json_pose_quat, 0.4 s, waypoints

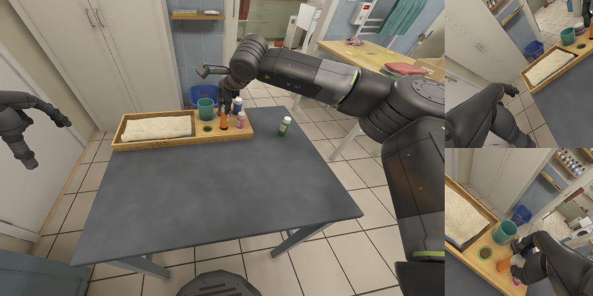R 644 -106 124, 0 0 -100, 99 11 0, 18, tips 15 30 124, 24 63 125, 6 63 126, -10 43 56, -22 42 51. L 457 300 202, 0 0 -100, -100 0 0, 96, tips 15 12 123, 23 -105 124, 6 -106 126, -10 -40 66, -21 -39 60. Base. Head -9 37. Camera 170 -12 449, 66 -12 -74, -15 -99 3
{"right": {"position": [0.644, -0.106, 0.124], "rotation": [0.001, -0.666, -0.746, -0.001], "gripper": 0.018, "thumb": [0.015, 0.030, 0.124], "index": [0.024, 0.063, 0.125], "middle": [0.006, 0.063, 0.126], "ring": [-0.010, 0.043, 0.056], "little": [-0.022, 0.042, 0.051]}, "left": {"position": [0.457, 0.300, 0.202], "rotation": [0.002, -0.708, 0.706, -0.001], "gripper": 0.096, "thumb": [0.015, 0.012, 0.123], "index": [0.023, -0.105, 0.124], "middle": [0.006, -0.106, 0.126], "ring": [-0.010, -0.040, 0.066], "little": [-0.021, -0.039, 0.060]}, "base": [0.000, 0.000, 0.000], "head": [-0.156, 0.654]}

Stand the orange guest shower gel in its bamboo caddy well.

{"right": {"position": [0.648, -0.107, 0.114], "gripper": 0.003, "thumb": [0.016, 0.046, 0.119], "index": [0.023, 0.055, 0.123], "middle": [0.006, 0.052, 0.121], "little": [-0.021, 0.041, 0.051]}, "left": {"index": [0.023, -0.106, 0.125], "middle": [0.006, -0.107, 0.126]}}
